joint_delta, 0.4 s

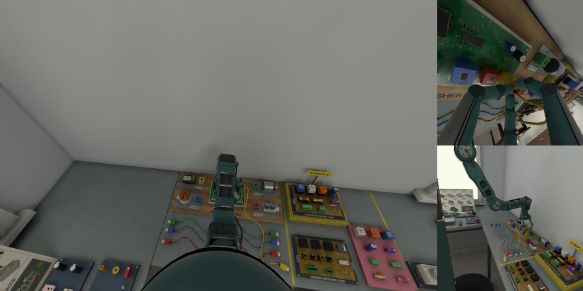R joints 5 24 75 8 -99 94, 506 -102 65, -8 -53 -85, -12 -84 53, 12, tips 0 -5 146, 17 10 151, -16 9 151. Torso joints 751. Base. Camera 110 -1 844, 67 -2 -74, -2 -100 0

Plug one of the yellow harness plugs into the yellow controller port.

R505502616531380502505t500491503i501500500m499501500 B500500500
